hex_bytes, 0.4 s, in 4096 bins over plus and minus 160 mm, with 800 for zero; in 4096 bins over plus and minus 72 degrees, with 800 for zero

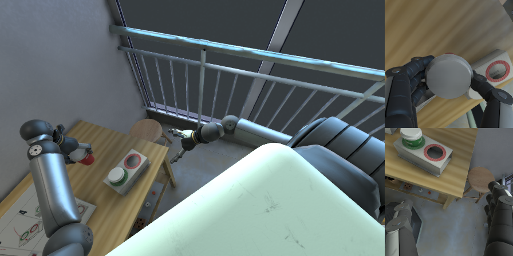R -90 672 364, -70 70 12, -1 -18 98, 126, tips 0 -75 145, 23 74 147, 0 74 147, -23 74 147. L -508 649 307, -5 99 12, 93 0 36, 61, tips 0 40 145, 23 -32 147, 0 -39 147, -23 -30 147. Base. Camera 841, 0 82 57, 100 0 0

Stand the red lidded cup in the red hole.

8008008008008008000118008008008008008008008008008008008005C7C037627D980694CA21800800800800800800800800800800800800800800800
